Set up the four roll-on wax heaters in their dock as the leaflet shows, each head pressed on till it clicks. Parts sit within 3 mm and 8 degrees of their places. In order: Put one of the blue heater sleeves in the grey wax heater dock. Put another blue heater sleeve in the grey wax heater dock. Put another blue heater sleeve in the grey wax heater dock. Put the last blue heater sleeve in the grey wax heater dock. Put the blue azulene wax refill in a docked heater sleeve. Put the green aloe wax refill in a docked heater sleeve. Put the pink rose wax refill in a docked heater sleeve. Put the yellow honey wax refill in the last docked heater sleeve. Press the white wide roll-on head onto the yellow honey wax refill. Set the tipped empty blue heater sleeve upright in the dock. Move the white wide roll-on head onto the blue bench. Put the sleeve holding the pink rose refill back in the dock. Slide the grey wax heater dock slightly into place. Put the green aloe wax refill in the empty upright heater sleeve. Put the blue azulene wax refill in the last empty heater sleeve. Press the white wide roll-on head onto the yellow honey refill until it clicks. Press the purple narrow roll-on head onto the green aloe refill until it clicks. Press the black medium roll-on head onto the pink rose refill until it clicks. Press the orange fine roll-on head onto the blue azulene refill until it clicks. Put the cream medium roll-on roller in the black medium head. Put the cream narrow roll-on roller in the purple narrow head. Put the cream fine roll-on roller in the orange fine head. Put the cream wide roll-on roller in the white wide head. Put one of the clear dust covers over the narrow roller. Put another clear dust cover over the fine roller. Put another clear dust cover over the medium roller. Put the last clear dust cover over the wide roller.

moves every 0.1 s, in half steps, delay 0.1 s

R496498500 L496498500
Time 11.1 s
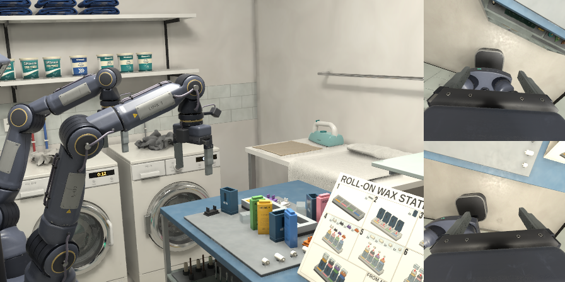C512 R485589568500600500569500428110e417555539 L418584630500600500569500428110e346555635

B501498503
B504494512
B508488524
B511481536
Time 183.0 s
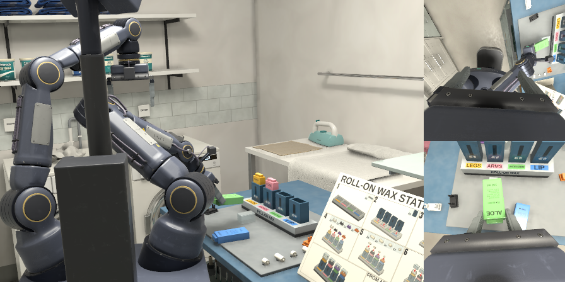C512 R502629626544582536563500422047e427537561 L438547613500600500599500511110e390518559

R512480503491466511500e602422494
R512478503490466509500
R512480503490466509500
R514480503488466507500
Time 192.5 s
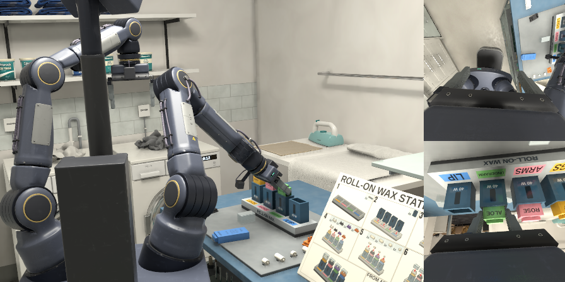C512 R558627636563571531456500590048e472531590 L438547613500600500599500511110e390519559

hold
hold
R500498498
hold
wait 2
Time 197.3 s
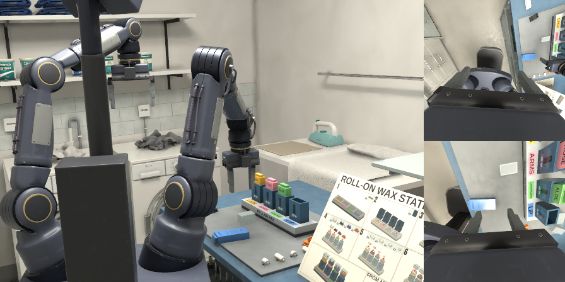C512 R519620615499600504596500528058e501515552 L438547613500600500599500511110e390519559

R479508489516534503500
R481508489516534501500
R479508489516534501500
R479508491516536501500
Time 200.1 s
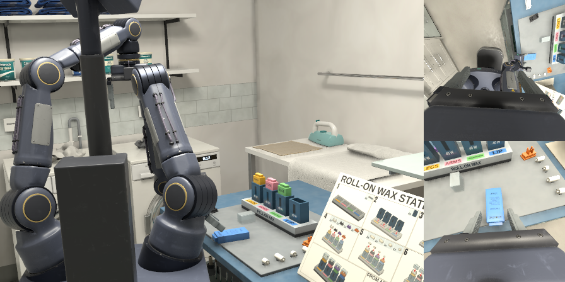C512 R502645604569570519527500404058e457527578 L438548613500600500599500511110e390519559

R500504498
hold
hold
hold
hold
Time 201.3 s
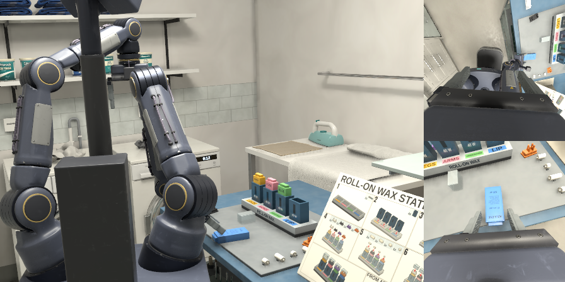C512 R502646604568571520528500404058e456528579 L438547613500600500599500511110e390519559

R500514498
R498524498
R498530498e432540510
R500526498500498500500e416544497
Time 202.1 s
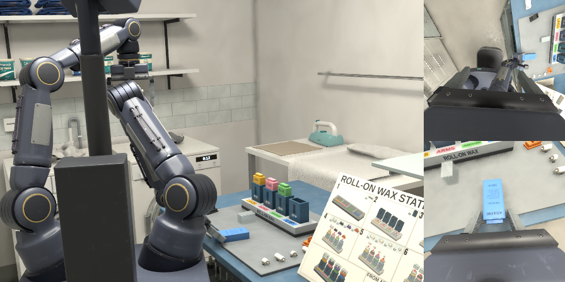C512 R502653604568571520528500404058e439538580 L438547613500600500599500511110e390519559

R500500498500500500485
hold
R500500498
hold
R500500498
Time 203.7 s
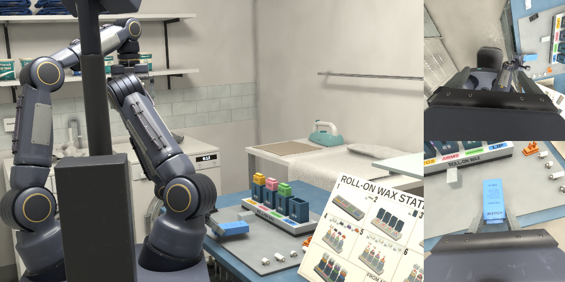C512 R502647604568571520528500404047e441533574 L438547613500600500599500511110e390518559

R502490498e508494494
Re502498498
hold
hold
R500486498500498500500
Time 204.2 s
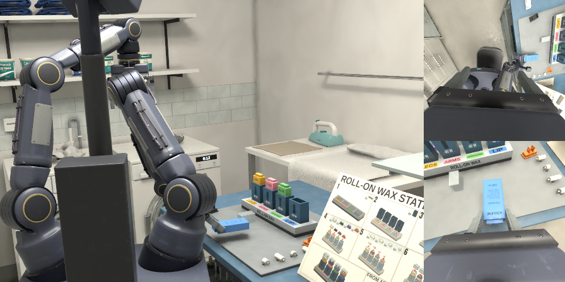C512 R502645604568571520528500404047e443530572 L438547613500600500599500511110e390519559

R500472498500494502500
R500458500498486506500
R500452504496478508500
R502454504495472510500
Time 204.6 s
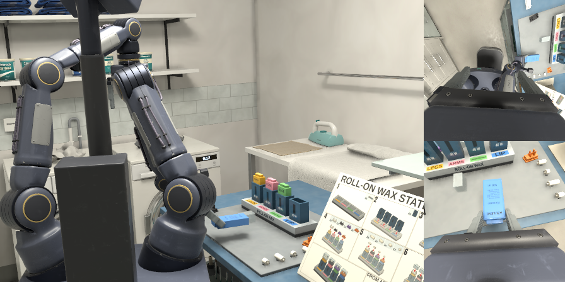C512 R502638604564573524536500407047e456520563 L438547613500600500599500511110e390519559

R502462504495468510500
R504464504495464510500
R502466504493464510500
R502472502492470508500
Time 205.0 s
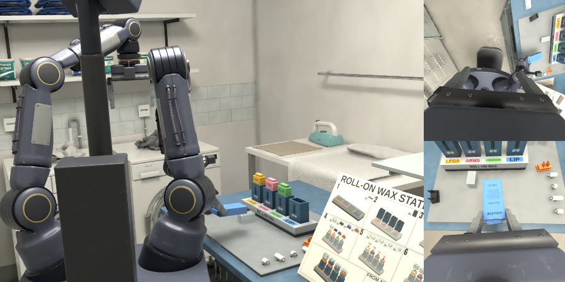C512 R503630605549580535558500419047e485513549 L438547613500600500599500511110e390519559

R504476502494474508500
R502478502494474506500
R502478500492474506500
R504476500492474506500e654576465
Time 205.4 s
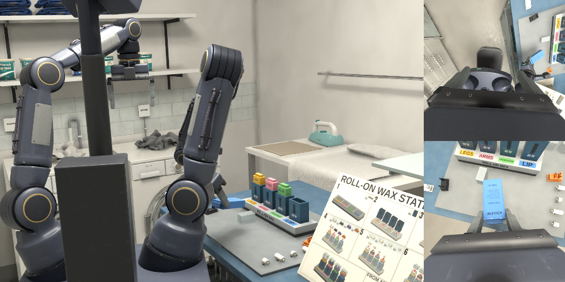C512 R503626606538584539572500431047e511517542 L438548613500600500599500511110e390519559

R508476502492474506500e616574457
R508472502490470507500e595576454
R508470500488466507500
R510470499486464507500
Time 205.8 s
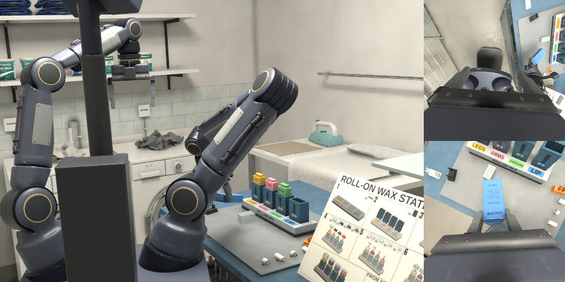C512 R505620607523589539587500450047e544538531 L438547613500600500599500511110e390519559

R512470499486464505500
R514472501488464503500
R514474501488464503500e531546490
R516474501486464503500e528542500
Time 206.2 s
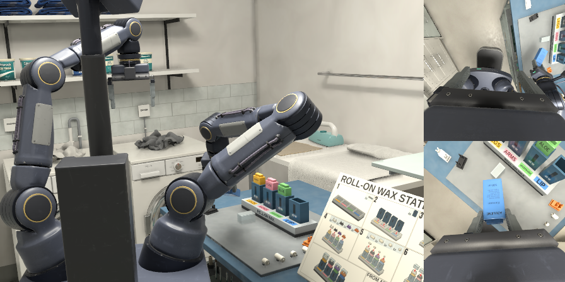C512 R509614607509594534597500475047e552550526 L438547613500600500599500511110e390519559

R518474501484464501500e524532505
R520476501486464501500
R520478499486464499500
R522478499486464497500
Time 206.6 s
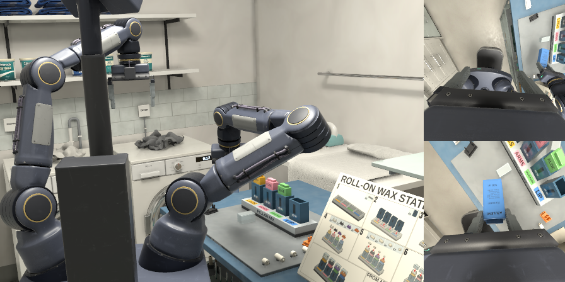C512 R513609608499597525600500502047e556556528 L438547613500600500599500511110e390519559

R522478501486466497500
R524478501486464497500e509512523
R526480500488464495500e510514525
R528482500488464495500
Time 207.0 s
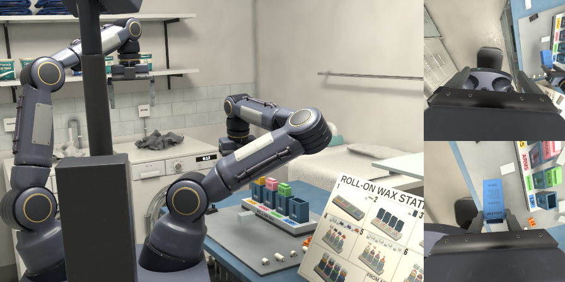C512 R519605608496599513596500529047e558558533 L438547613500600500599500511110e390519559

R528482500488464495500
R528482500488464493500
R530484500487466491500e487472515
R530486500487466491500e474452506
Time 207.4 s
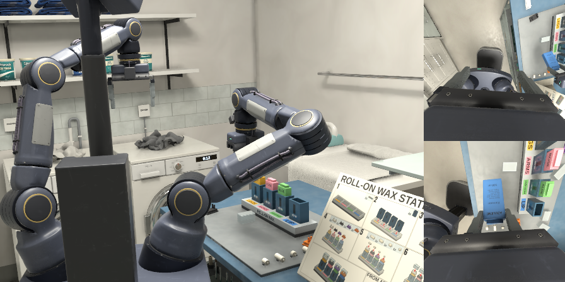C512 R524602609498600504586500551047e558558537 L438547613500600500599500511110e390519559

R532484502489464491500e466446502
R532486502491464490500e470456504
R534488502491464488500e474464508
R534488502491464486500e477468509
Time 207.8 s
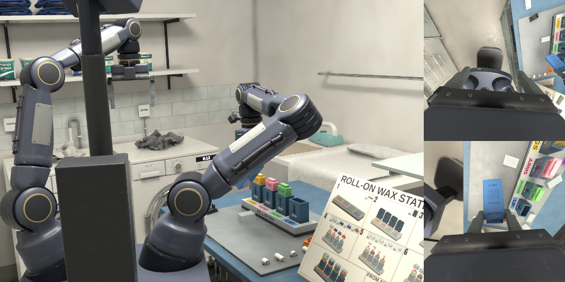C512 R533599610506600494567500574047e551546538 L438547613500600500599500511110e390518559

R534488504491464486500e483480511
R534490504493466488500e482480507
R536492504493464486500e482480503
R534492504495464486500e492490502
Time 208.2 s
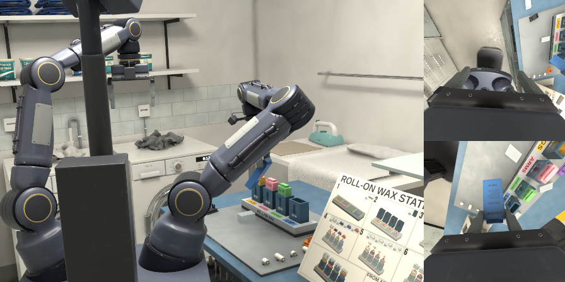C512 R541597611517598491545500589047e547541540 L438547613500600500599500511110e390519559

R534492506495464486500e502502502
R536494506497466486500
R534496506497466486500
R535496508497464484500
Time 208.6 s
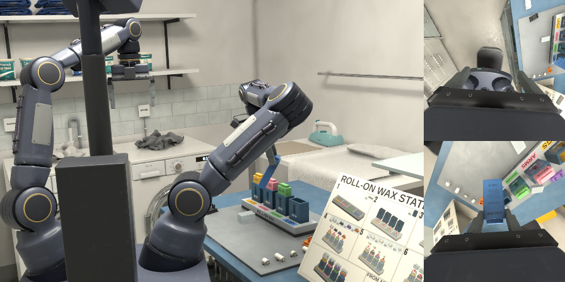C512 R549597613529595494520500598047e547542539 L439548613500600500599500511110e390518559

R535496508499464484500
R535498508501466486500
R535500508501464486500e515520481
R533500508501464484500
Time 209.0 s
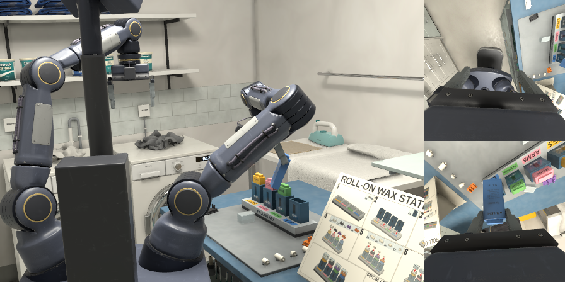C512 R556596615539592501496500600047e548543537 L438547613500600500599500511110e390518559

R531502508503468486500
R524504507503474490500
R520504505504480492500
R518504505504482492500
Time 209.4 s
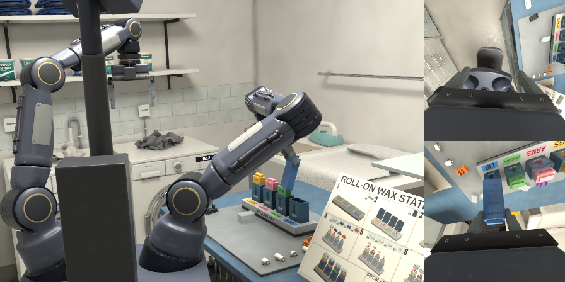C512 R563598617546588513473500596047e551547533 L438547613500600500599500511110e390519559

R522512507504480492500
R531528508504480492500e521534485
R528534506502484494500
R514530501
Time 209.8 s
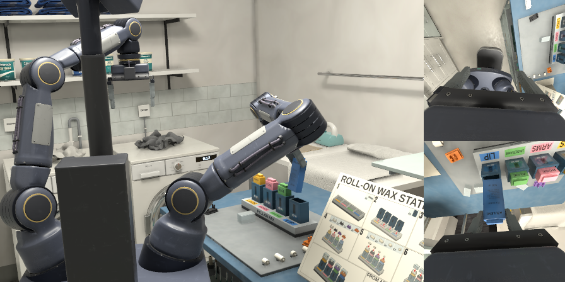C512 R570603619549584523458500591047e555554529 L438547613500600500599500511110e390518559

R500518498
R496504498502500500500
hold
hold
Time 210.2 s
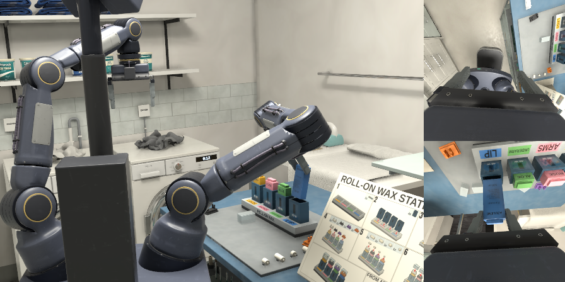C512 R571606620549584524456500590047e556555528 L438547613500600500599500511110e390518559

hold
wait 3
R496496496
hold
hold
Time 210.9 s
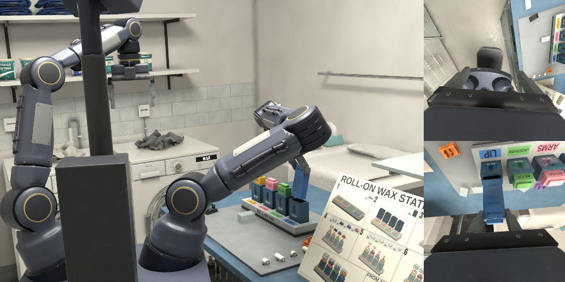C512 R570606620549584524456500590047e556554528 L438547613500600500599500511110e390518559

hold
R498504498
R498510498498500500500
R498510498
R498506498
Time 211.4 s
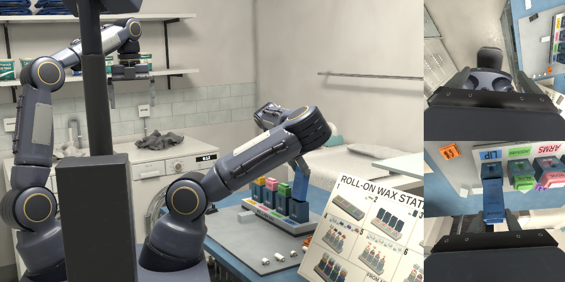C512 R571608620549584523456501590047e556555529 L438547613500600500599500511110e390518559

R500502500
R502500500502500500500
R494500496505500490500
R483502491509500481500
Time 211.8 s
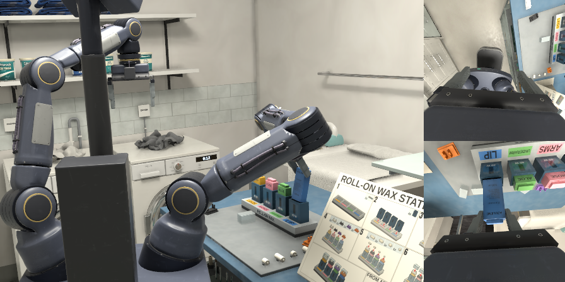C512 R571609620551582525456500590047e556555529 L439547613500600500599500511110e390518559

R485500491507498486500
R494498496
hold
hold
